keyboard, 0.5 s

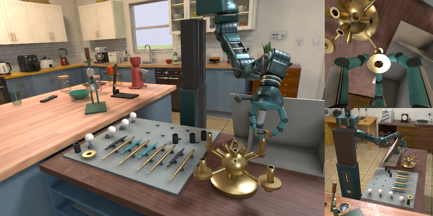R 328 321 653, 0 100 0, 63 0 78, 51, tips 0 -34 152, 29 17 152, -29 17 152. Base. Camera 481, -2 31 95, 100 6 0

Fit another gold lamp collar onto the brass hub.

> f28 x15
